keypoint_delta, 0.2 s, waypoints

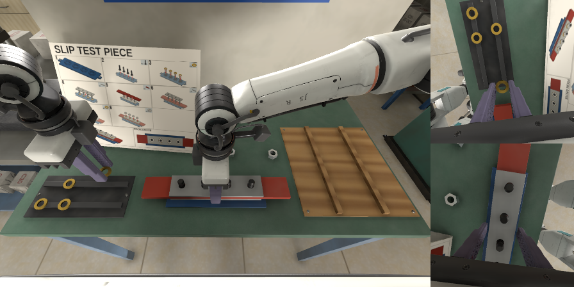R 1 451 209, 0 100 0, 0 0 -100, 68. L -274 402 225, 0 100 0, 1 0 100, 29. Base. Head 0 53. Camera 1304, 0 80 61, 100 0 0

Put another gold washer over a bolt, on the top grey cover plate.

R500496500500500500500500500 L499500500500501471500501529 B500500500 E501500
